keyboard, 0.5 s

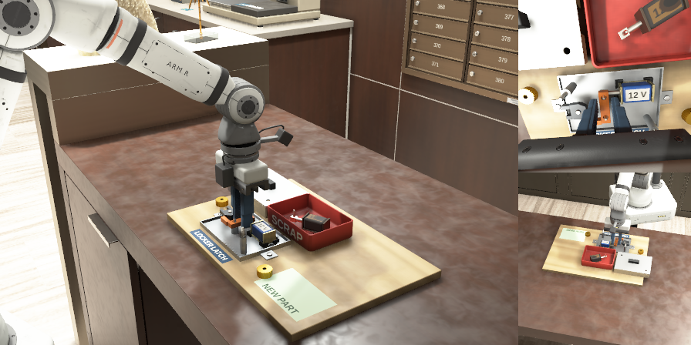R -40 516 959, 0 100 0, 52 0 -85, 20. Camera 560, -1 40 91, 100 2 0

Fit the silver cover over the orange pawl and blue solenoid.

> d7 r44 w19 q16 z10
